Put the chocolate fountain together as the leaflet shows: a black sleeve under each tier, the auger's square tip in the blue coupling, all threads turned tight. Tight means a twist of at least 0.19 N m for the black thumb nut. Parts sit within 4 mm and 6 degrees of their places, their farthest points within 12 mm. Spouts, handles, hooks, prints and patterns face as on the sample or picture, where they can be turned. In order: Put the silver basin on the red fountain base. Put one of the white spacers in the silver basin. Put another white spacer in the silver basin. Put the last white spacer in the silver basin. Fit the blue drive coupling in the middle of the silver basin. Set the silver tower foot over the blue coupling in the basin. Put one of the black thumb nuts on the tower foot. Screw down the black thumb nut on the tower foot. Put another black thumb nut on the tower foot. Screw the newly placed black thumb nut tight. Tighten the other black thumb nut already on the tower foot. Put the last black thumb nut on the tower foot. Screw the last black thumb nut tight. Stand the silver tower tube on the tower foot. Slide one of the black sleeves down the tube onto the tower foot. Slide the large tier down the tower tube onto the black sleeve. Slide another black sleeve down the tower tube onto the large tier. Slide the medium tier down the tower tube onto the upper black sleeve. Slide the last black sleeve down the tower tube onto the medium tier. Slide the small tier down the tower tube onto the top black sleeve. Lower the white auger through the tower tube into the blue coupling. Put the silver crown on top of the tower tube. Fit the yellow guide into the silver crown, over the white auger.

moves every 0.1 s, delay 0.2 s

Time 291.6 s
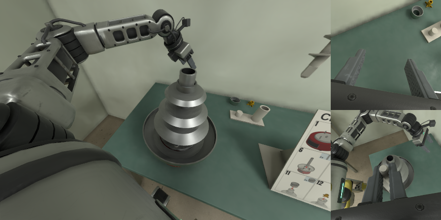C545 R558456291431562537547499588011e593482230 L529556377556576533550500414064e433523330 E535545

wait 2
B500500507
B500500521
R499500501 L499500500 B500500536
L498500501 B500500549
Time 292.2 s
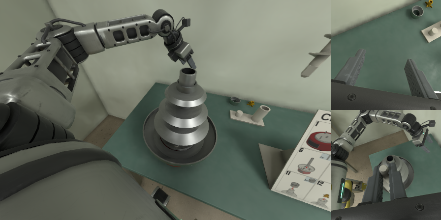C545 R558456291431562538547499588011e593482230 L529556377556576533550500414064e433523330 E535545

R499500501500499500500 L498500501 B500500560
R499500500 B500500568
L499500500 B500500572
B500500574
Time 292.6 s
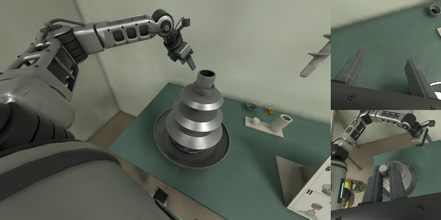C545 R558457291431562537547499588011e593482230 L529556377555576533550501414064e432523330 E535545

B500500572
B500500566
B500500557
B500500547
